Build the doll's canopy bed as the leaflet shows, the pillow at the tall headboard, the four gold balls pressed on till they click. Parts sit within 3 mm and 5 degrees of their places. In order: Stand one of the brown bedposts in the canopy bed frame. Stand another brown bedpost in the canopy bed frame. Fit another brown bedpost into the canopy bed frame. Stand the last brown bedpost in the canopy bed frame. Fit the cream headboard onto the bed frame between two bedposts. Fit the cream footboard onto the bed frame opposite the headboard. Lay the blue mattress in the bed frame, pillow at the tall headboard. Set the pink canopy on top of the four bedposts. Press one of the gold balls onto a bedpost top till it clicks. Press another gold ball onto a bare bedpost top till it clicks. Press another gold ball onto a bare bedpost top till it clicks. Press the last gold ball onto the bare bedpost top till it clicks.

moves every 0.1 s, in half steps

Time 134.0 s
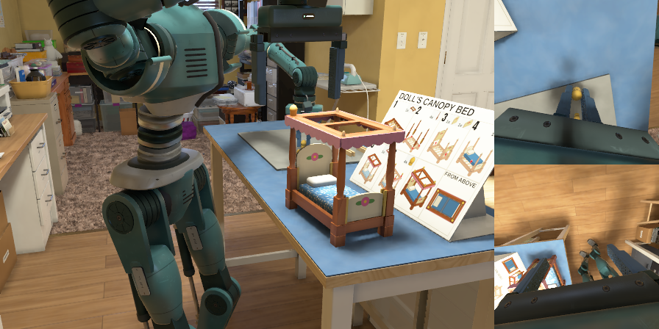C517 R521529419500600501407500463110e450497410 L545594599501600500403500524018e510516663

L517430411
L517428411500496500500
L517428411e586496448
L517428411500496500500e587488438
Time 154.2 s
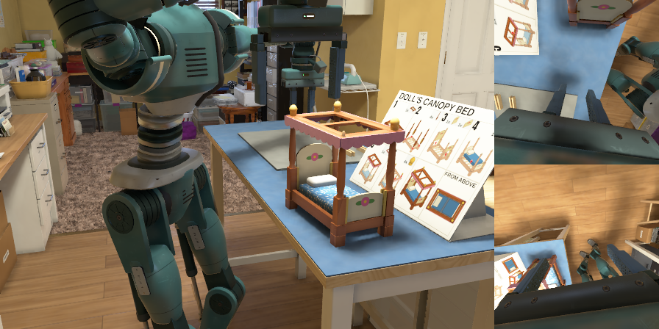C517 R521529420500600501407500463110e450497410 L539565570500600500402500479038e537511645

hold
hold
hold
hold
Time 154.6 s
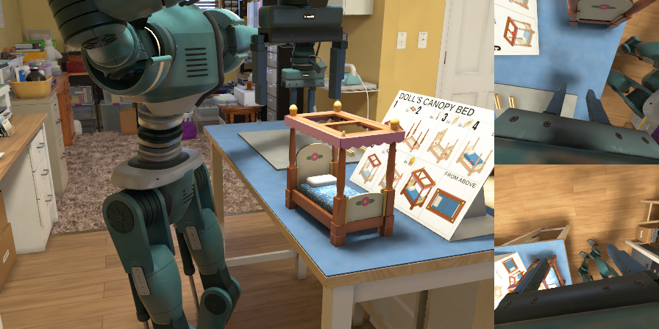C517 R521529419500600501407500463110e450497410 L539565570499600500402499479038e537511645

B498501497
B494505487
B489510473
B483515458
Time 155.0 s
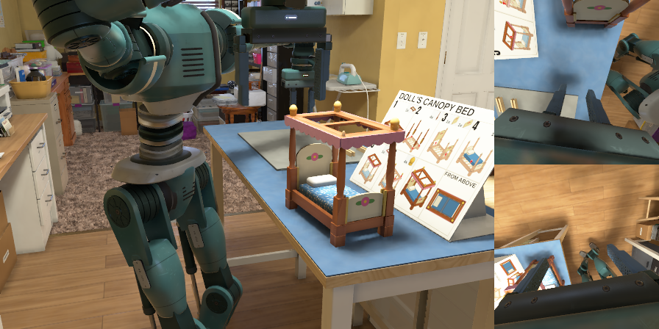C517 R512530419500600501405500468110e443497413 L538565568499600500401499485038e540511644

B478520446
B474524436
B472526430
B470528426
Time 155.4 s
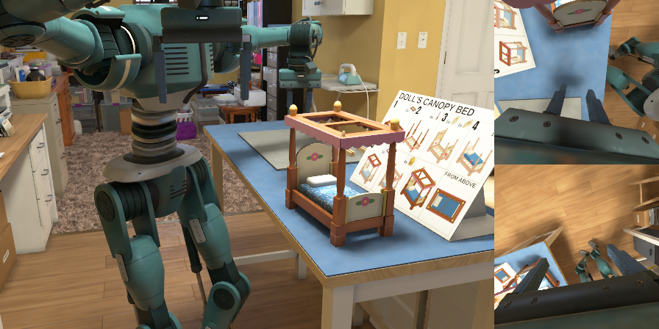C517 R482529423500600501401500487110e414497429 L536565565499600500400499504038e551511639

B470528425
B471527427
B474525434
B477522442
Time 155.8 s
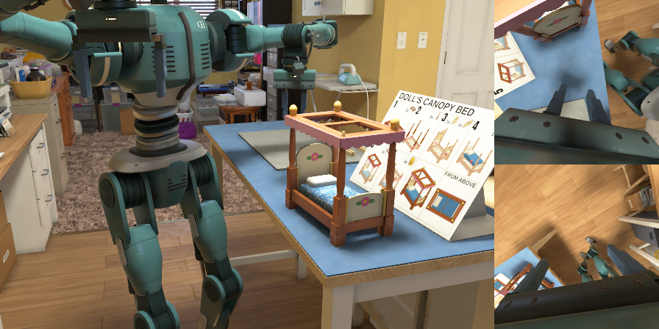C517 R450529434501600500400501507110e384497454 L532565561499600500403499524038e563511631

B481518452
B485513464
B491507478
hold
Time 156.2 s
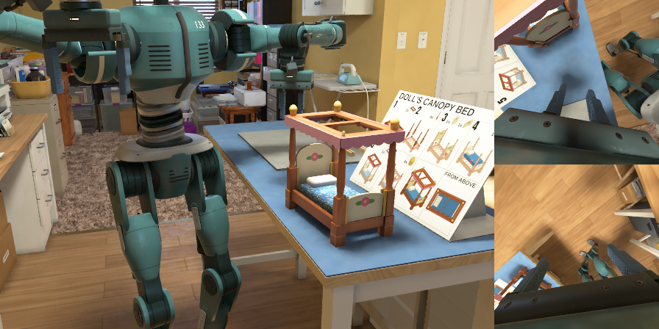C517 R437529442501600500401501517110e371497470 L530565560499600500406499533038e568511625

hold
hold
hold
hold
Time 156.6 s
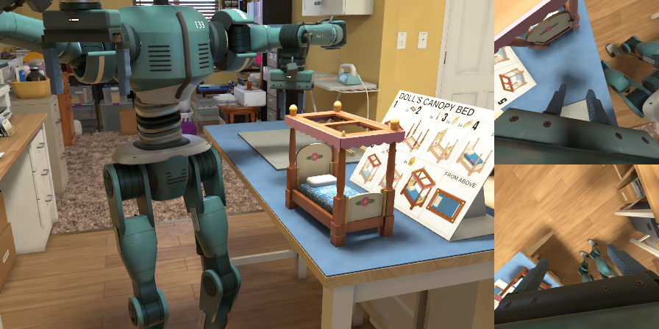C517 R437529441500600500401500516110e371497470 L531565560499600500406499533038e568511625

L528508534500492500500
L559516567500484500500
L571520585500482500500
L571518585500482500500
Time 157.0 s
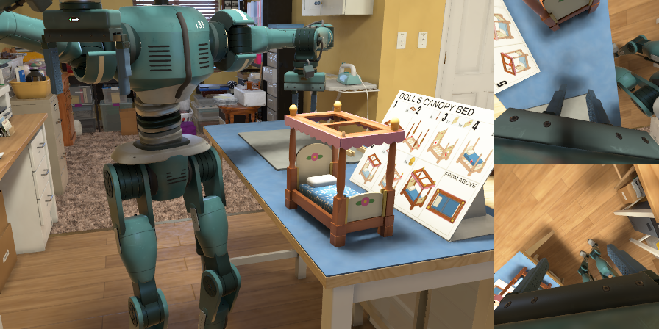C517 R437529441500600500401500516110e371497470 L542568573499600500403499523038e561514643

L569518582501480498500
L567518584501480498500
L558520588500482500500e423506579
L549522596502480501500e419508572
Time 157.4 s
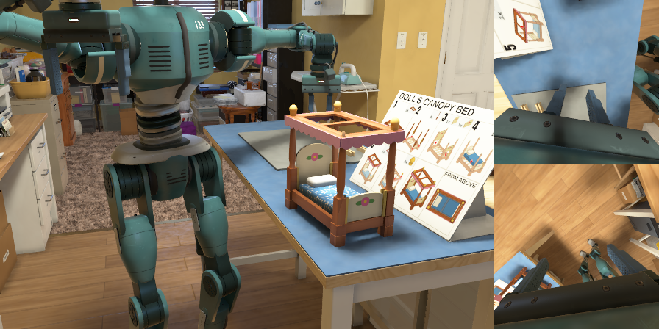C517 R437530441500600501401500517110e371497470 L556573591499600500400499509038e546515664

L536522600502480499500e411510570
L527520602501480498500
L520522605500482500500
L519522606502482501500
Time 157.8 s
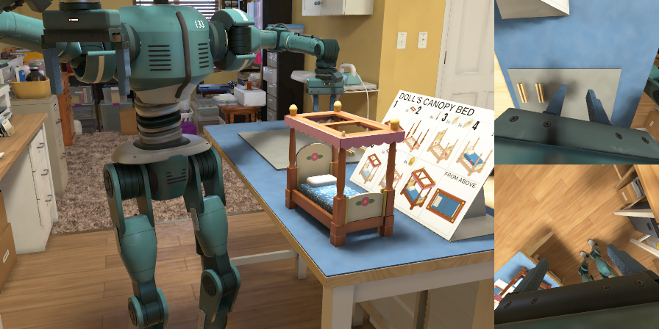C517 R437529441500600500401500516110e371497470 L562577614499600500400499495038e527516677

L520522605502482499500e417500534
L520520605501480498500e423502525
L520522605500480500500e435500518
L519522606502480501500e445502512
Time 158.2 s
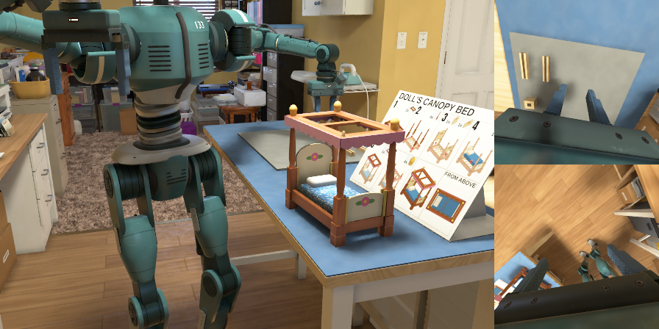C517 R437529441500600500401500517110e371497470 L566581633499600500402499482038e510516683

L520522605502482501500
L520522605501482498500
L520522605501480498500
L518520606502480501500e479508503
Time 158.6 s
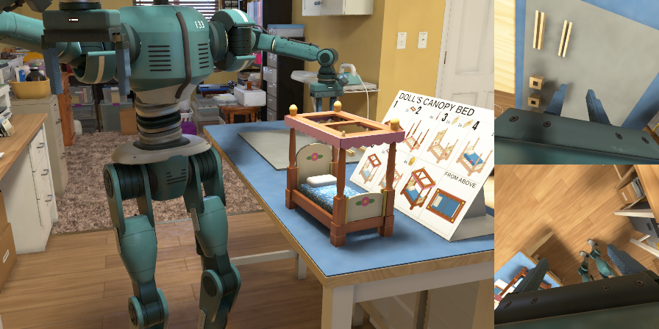C517 R437529441500600500401500516110e371497470 L571587658500600500406500467038e502516685

L518522604502482501500
L520522605500482500500
L520520605501480498500
L518522606502480499500
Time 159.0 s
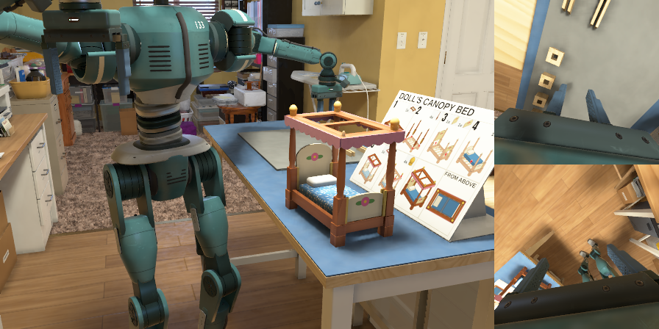C517 R437529441500600500401500516110e371497470 L575591681500600499411500454038e502519685

L508522603502482499500e507520498
L497520605502482501500
L481520605500480500500
L473520602501480498500
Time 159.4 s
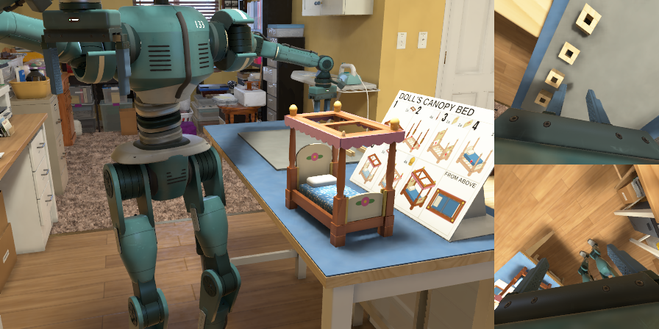C517 R437529441500600500401500516110e371497470 L573596703500600499419500442038e503522684

L467518601502480499500
L465518600502482501500
L465518600502482501500
L469518593502482501500
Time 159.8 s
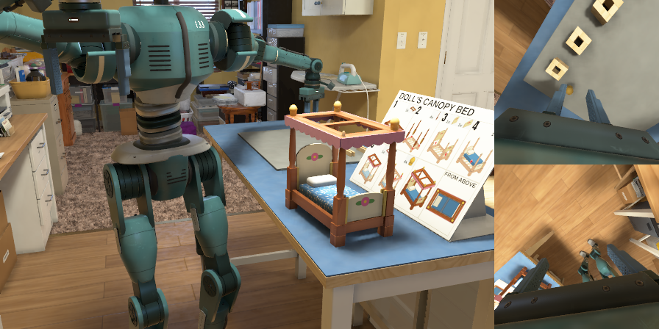C517 R437529441500600501401500516110e371497470 L566600725500600500428500431038e505526683

L481510557
L494504521
hold
hold
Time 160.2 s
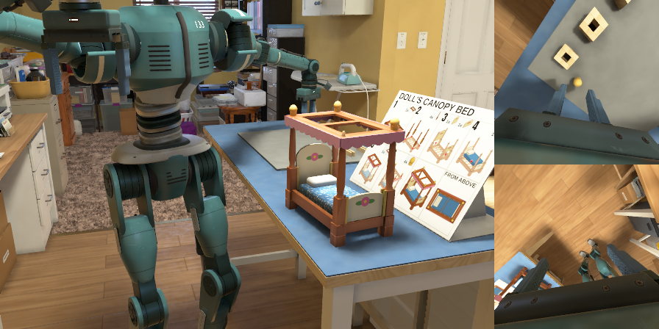C517 R437529441500600501401500517110e371497470 L565601730500600500430500429038e509528682

L500500500500498500500
L500500500
L501512498
L503534495498502499500
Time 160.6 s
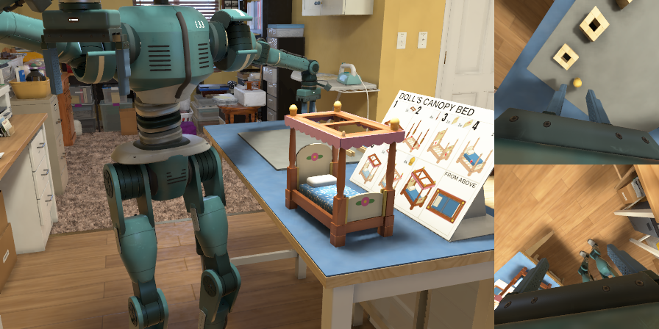C517 R437529441500600500401500516110e371497470 L564603730500600500430500428038e509528682

L503552495
L503554497
L501542498
hold
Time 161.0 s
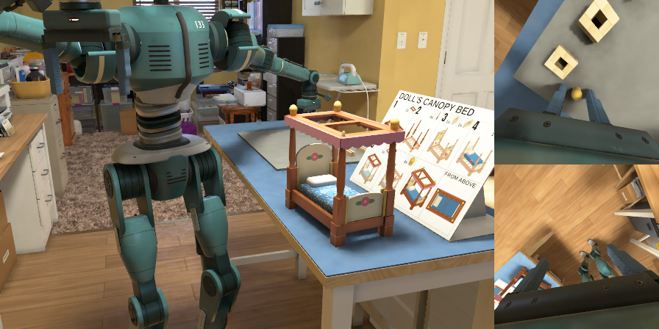C517 R437529441500600500401500516110e371497470 L565612729500600499430500429038e513535680

hold
hold
L500500500500500500462
hold
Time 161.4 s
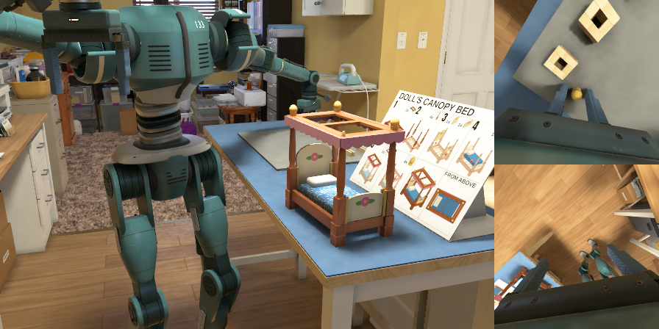C517 R437529441500600500401500516110e371497470 L565612729500600499430500429029e513535680

hold
hold
hold
hold
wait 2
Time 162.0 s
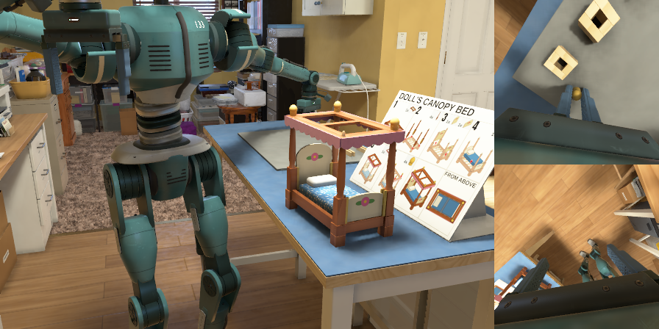C517 R437529441500600500401500516110e371497470 L565612729500600499430500429018e513535680

L502464494
L504430485500498500500
L512424456500494500500
L524438426498492499500
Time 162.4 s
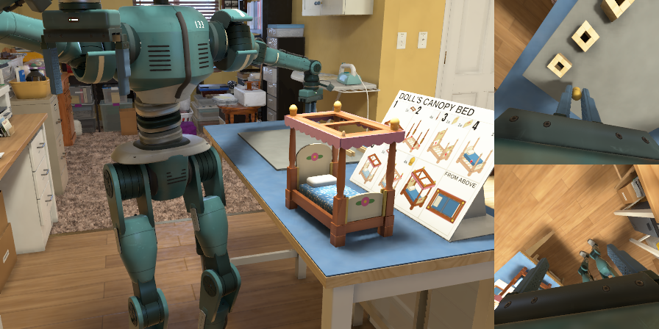C517 R437529441500600500401500517110e371497470 L567600722500600500432500427018e507528683

L530446409498490499500
L531446407500490500500
L531446407500490500500e493462504
Re500500500 L531446407498488499500e501464502
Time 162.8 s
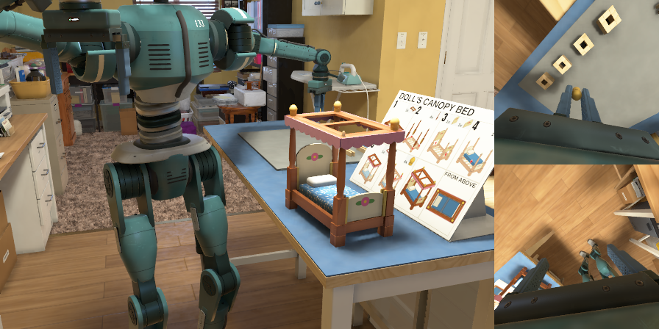C517 R437529441500600500401500516110e371496470 L573588703500600500437500422018e501520684

L533448407498488499500
L533448407498490499500
L531446407498490499500
L530446409500490500500
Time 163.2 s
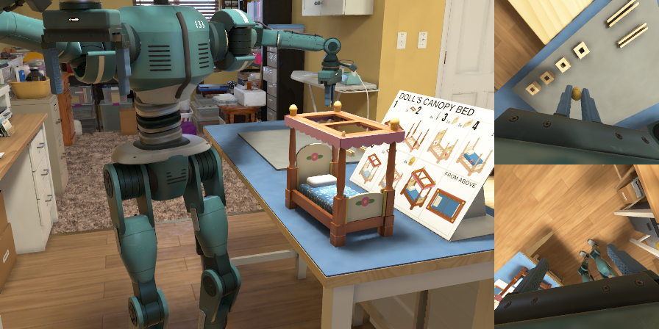C517 R437529441500600500401500516110e371497470 L579577683501600500444500417018e504514684

L530446409500490500500
L531448407498490499500
L531448407498490499500e542490490
L532446409500490500500e551494487
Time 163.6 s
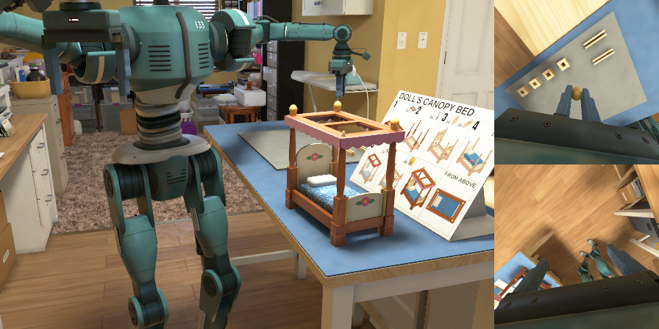C517 R437530441500600500401500517110e371497470 L586565663501600500450500414018e511510683

L532446409500490500500
L530446409500490500500
L530448409500490500500
L530448409498490499500
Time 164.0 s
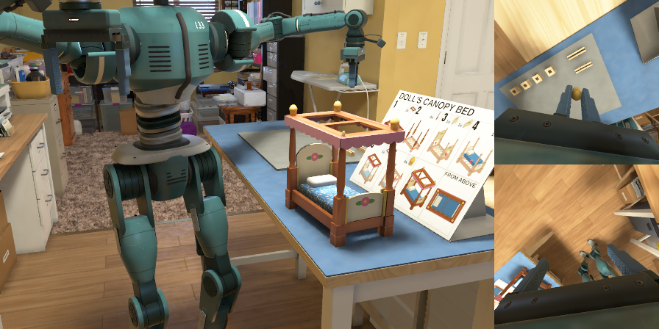C517 R437529441500600500401500516110e371497470 L592553644501600500456501410018e523508678

L530448409498490499500
L528450408500490500500
L518458401500490500500
L505468396500490500500
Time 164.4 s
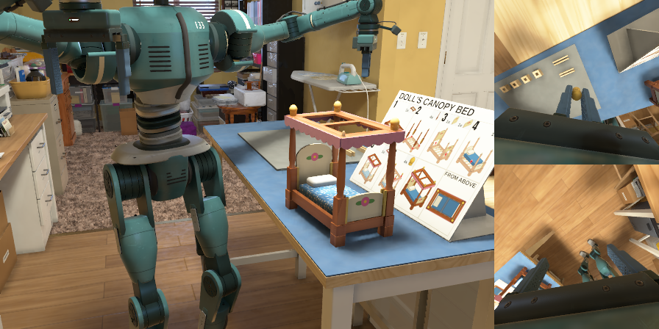C517 R437529441500600500401500516110e371497470 L596544623501600500463500407018e538507670

L488484396500490500500
L476496394498490499500
L468502394498490499500
L466504394500490500500
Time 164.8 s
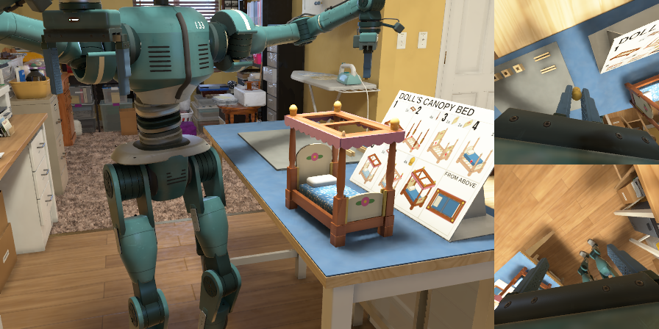C517 R437529441500600500401500516110e371497470 L591542601501600500470500405018e548510661

L466504394500490500500
L468504394498490499500
L468504394498490499500
L466502394500492500500e550516422
